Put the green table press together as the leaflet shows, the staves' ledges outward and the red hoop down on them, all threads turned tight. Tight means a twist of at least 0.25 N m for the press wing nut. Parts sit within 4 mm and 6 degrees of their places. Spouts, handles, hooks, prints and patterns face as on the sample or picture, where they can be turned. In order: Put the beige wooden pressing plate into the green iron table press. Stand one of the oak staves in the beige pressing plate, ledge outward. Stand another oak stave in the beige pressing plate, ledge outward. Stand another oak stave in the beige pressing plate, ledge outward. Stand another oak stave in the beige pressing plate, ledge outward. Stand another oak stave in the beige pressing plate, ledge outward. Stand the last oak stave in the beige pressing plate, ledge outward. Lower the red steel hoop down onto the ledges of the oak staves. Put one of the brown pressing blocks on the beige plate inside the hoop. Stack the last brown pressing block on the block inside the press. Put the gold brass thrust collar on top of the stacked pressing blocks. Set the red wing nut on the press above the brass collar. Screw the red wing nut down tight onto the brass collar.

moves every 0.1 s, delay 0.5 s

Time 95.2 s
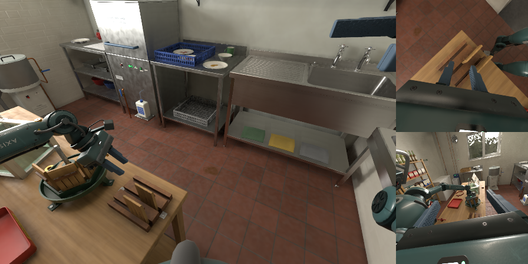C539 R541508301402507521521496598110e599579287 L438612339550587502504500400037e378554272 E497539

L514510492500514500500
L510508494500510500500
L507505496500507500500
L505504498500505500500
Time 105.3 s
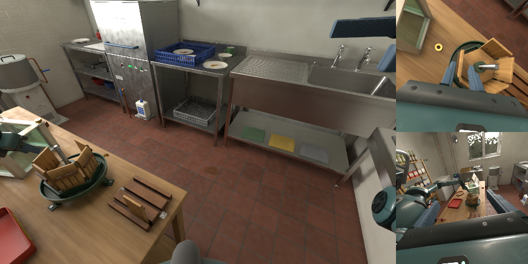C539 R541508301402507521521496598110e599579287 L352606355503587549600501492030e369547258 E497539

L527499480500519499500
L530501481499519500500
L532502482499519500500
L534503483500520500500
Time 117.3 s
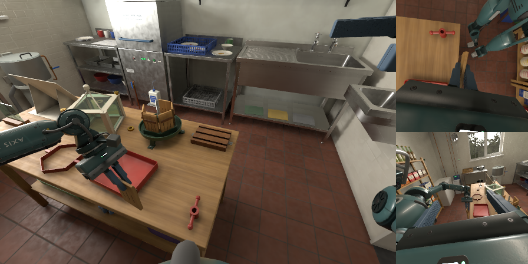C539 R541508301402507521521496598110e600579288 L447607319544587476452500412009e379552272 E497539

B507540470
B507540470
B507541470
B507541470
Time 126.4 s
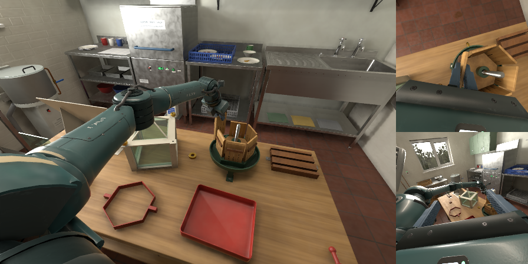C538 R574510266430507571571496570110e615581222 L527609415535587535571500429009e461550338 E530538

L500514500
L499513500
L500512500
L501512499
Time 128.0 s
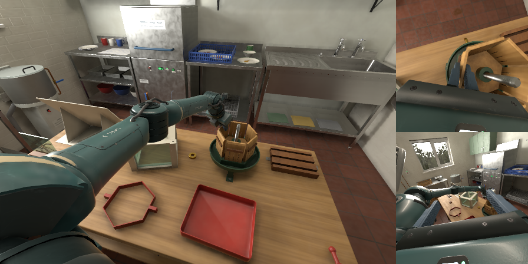C538 R574510266430507571571496570110e615581222 L531622414534587535571501429016e470557335 E530538

L499483499500500500505
L497468499500501500500
L493460496500502500505
L482466486500505500500
L471480475500507501500e440483504
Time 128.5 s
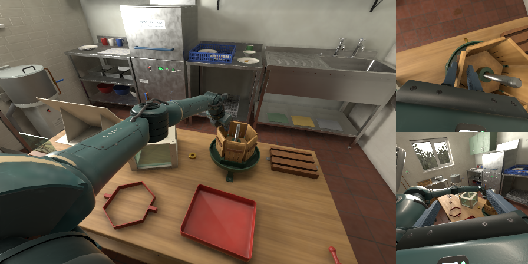C538 R574510266430507571571496570110e615581222 L531622414535587535571501429024e470557335 E530538

L463490467499509501500
L461495462499510501503
L460497460499510501500
L459499459499510501500
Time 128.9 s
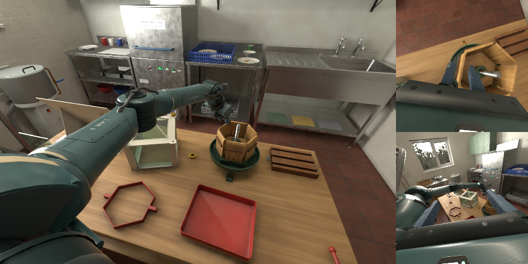C538 R574510266430507571571496570110e614580222 L529609412535587535569501428031e463552337 E530538

L459499460499510501500
L459500459499510501500
L459501459499510501500
L459502460499511501503
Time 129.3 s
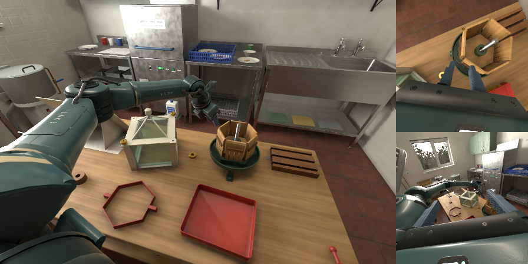C538 R574509266430507571571496570110e615580222 L514604398538588530559502420034e437545337 E530538

L458504462499511501500
L457507463499511501500
L455510466499511501500
L453513469499511501500
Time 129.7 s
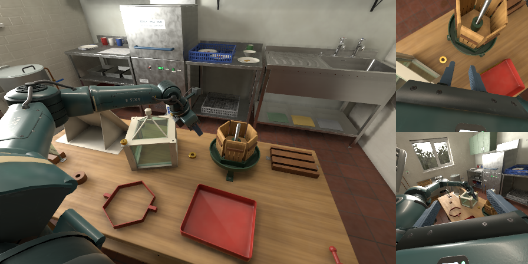C538 R574509266430507571571496570110e615580222 L497603381541588524548502412034e415544329 E530538

L452517472499511502500
L452520475499511502503
L452523479499511501500
Re500500501 L452525482499512501500e486497473
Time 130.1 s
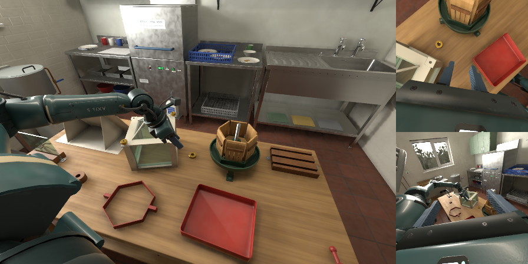C538 R574509266430507571571496570110e615580222 L479605365543589517534502406037e397543316 E530538

L452528485500512501500
L453528488500511501500
L453531490500511502500
L454532492500511502500
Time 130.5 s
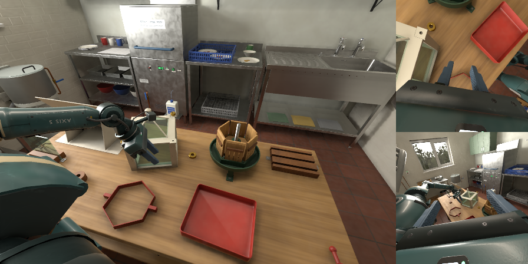C538 R574509266430507571571496570110e615580222 L459612354543590510519502402040e385540301 E530538

L455534495500511501500
L455535498499511501500
L458535500500511502500
L461533501500510502500
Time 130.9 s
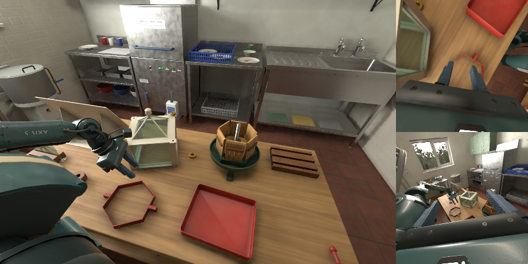C538 R574509266430507571571496570110e615580223 L439623348543590502503501400040e380539291 E530538

L467528501500508501500
L474523502500506501500
L480518502500505501500
L487512502
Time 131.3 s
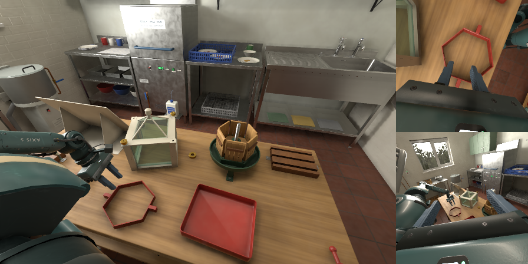C538 R574509266430507571571496570110e615580223 L420638346542591495487500401040e381540292 E530538

L492507501500502500500
L496504500
hold
hold
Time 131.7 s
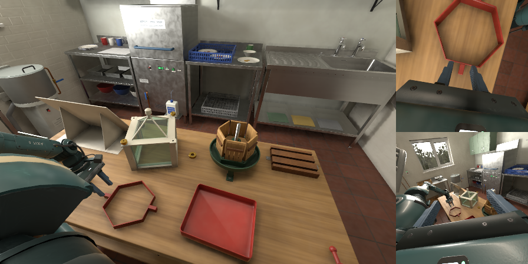C538 R574509266430507571571496570110e615580222 L407649346540591490477500403040e385543300 E530538

hold
L500500500
L500501500
L501506498
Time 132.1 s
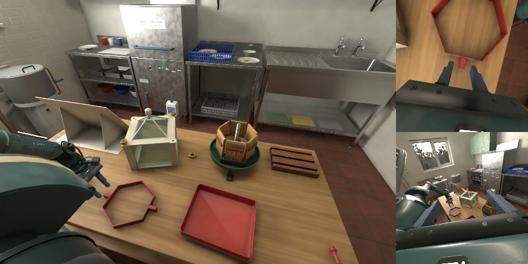C538 R574509266430507571571496570110e615580222 L404652347540591489474500403040e387545304 E530538

L502511497500500501492
L504515497
L504516498501500500490
L504515499
L503511499500500500497
L504505499
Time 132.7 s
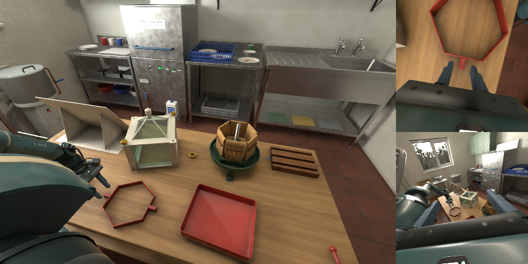C538 R574509266430507571571496570110e615580223 L404653346539591489474500403039e388545304 E530538

L504501499
L506500499
L505500499500500500478
L504500499
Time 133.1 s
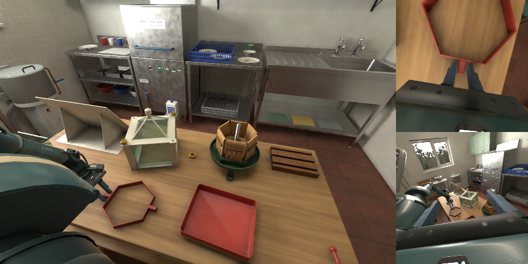C538 R574509266430507571571496570110e615580222 L406659345539591490474500403022e390548308 E530538

L503500499
L503500500
hold
hold
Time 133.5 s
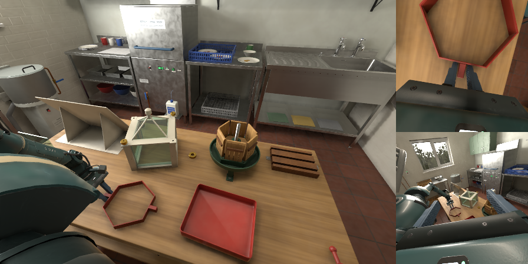C538 R574509266430507571571496570110e615580223 L407660345539592490474500403018e391548308 E530538

hold
hold
L501497500
L500493500
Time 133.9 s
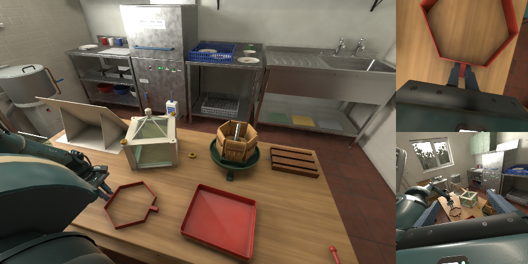C538 R574509266430507571571496570110e615580223 L409660345539592489474500403014e391548308 E530538

L500486500
L501481499
L500478499
L500479500
L501483500
L501489499
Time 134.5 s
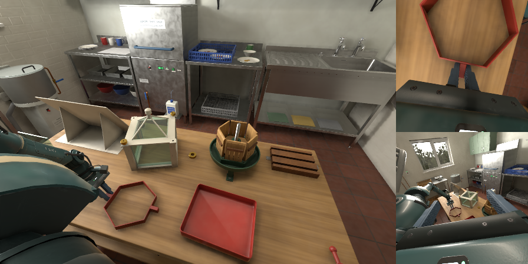C538 R574509266430507571571496570110e615580222 L409659345538592490474500403014e390547307 E530538

L500494499
L501497500
L501498500500500498500
hold
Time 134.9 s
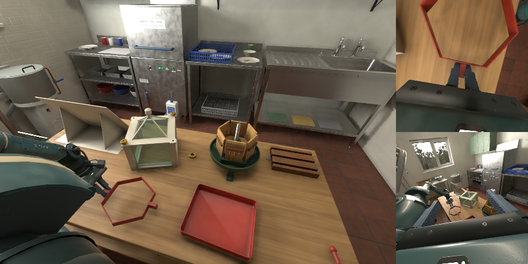C538 R574509266430507571571496570110e615580222 L408652345538592490474500403014e386544302 E530538

L500498500499500498500
hold
hold
L501499499
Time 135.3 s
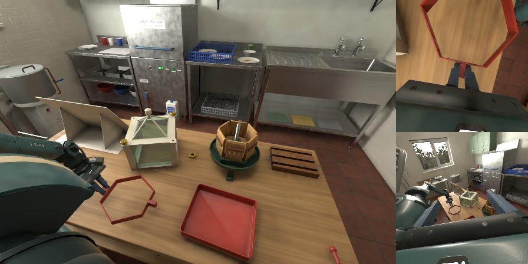C538 R574509266430507571571496570110e615580222 L409649345538592490474500403014e385543300 E530538

L501499499500500498500
L504494498500498498500
L509487496500496498500
L514482495500495498500
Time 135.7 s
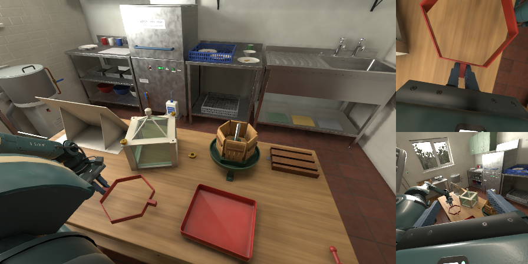C538 R574509266430507571571496570110e615580222 L409649345539592490474500403014e385543300 E530538

L515481494499494498500
L517478494499493498500
L521474492499492499500
L527469491500490499500
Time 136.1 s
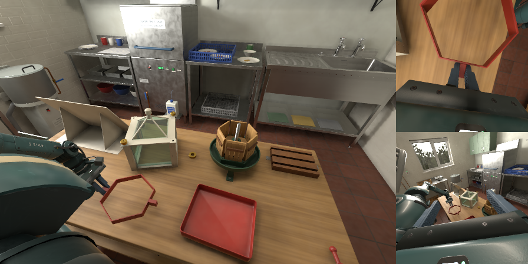C538 R574509266430507571571496570110e615580222 L410648344539592490476500403014e385542300 E530538

L532464490500487498500
L536461490499485497500
L539460491499485497500
L542460493499485498500
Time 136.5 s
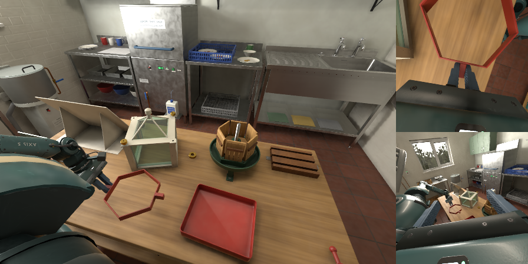C538 R574509266430507571571496570110e615580222 L416640342540592494485500401014e381539293 E530538

L544460495499484498500
L545462496499483498500e500499499
L547464499500483498500e503505509
L549466503500483497500e506510519
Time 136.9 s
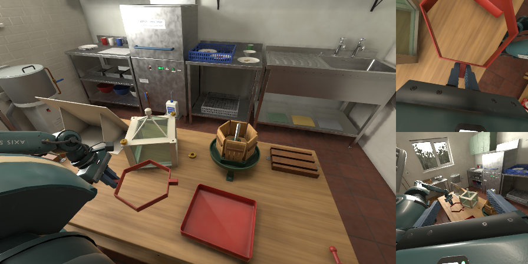C538 R574509266430507571571496570110e615580223 L430625338540592502505500400014e378534284 E530538

L550469505500483497500
L550472508500483497500
L552475512500483497500
L552480516500483498500
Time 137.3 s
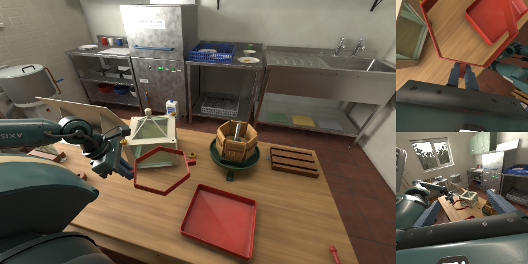C538 R574509266430507571571496570110e615580222 L448610336537592511528500404014e377530281 E530538

L553484520501483498500
L552489523501484498500e549517553
L551492526501485498500
L549496528501486498500
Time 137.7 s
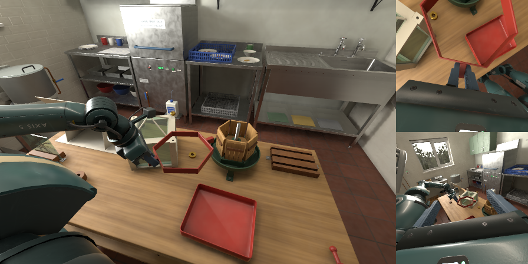C538 R574508266430507571571496570110e615579223 L468597339534592520551500414014e381535293 E530538

L549499528501486498500
L549500529501486498500
L549500529501486498500
L547502528501486499500
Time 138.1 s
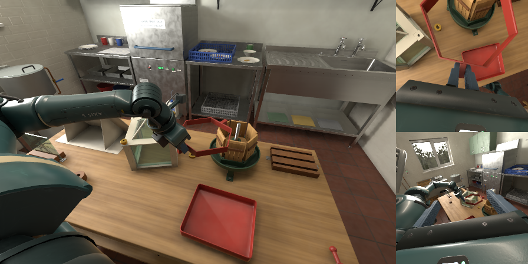C538 R574509266430507571571496570110e615579222 L490592348527592528571500430014e398545317 E530538

L546503527502486499500
L541505524502487499500
L535505521502489499500
L527507516502492499500
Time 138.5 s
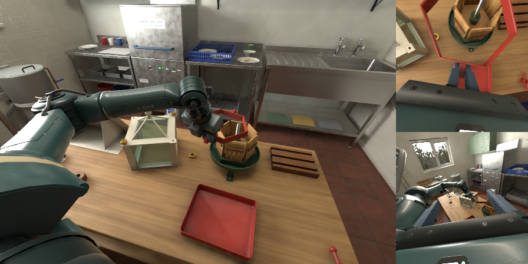C538 R574509266430507571571496570110e615580222 L510592360521592532584499446014e422550332 E530538

L520507512502494499500
L513507507502495499500
L506504504
L502502501501499499500
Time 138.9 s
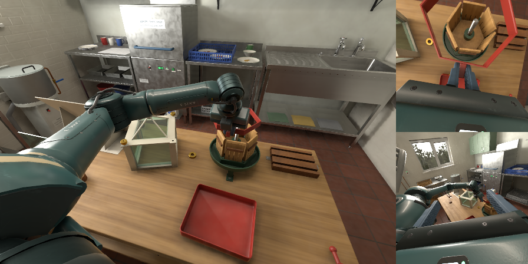C538 R574509266430507571571496570110e615580222 L529595370514592536594500465014e445552337 E530538

L501500500502500500500
hold
L500499501503500500500
hold
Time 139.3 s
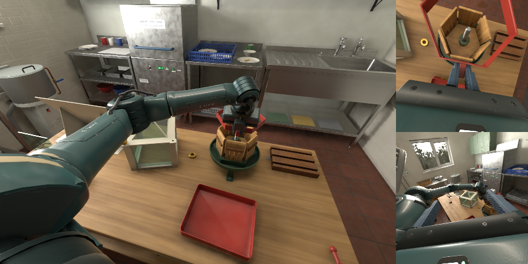C538 R574509266430507571571496570110e615580222 L537598375511592537596499473014e457553337 E530538

hold
hold
L500505500502500500500
L500512500
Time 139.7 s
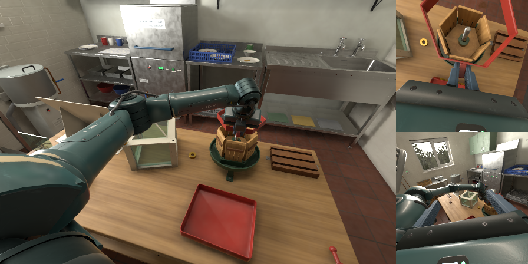C538 R574509266430507571571496570110e615580222 L537598375511592538596500473014e458554337 E530538

L500519500
L499521501
L499522501503499500500
L499519501e500505499
L501513501502500499500
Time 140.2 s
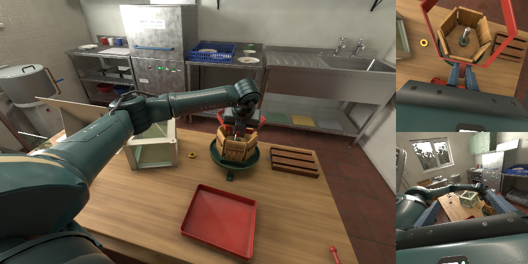C538 R574509266430507571571496570110e615580222 L537599375510591539596500474014e458554337 E530538

L500508501
L500507500
L499507500
L500507500
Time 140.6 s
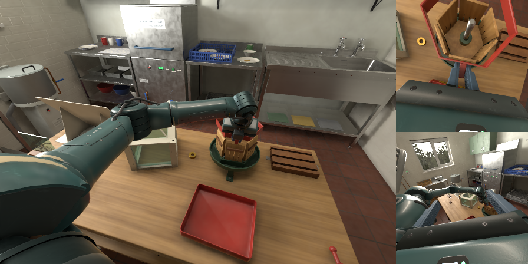C538 R574509266430507571571496570110e615580222 L537609375510591540597501474014e458558336 E530538

L500508500
L500510500
L500511500
L501510500
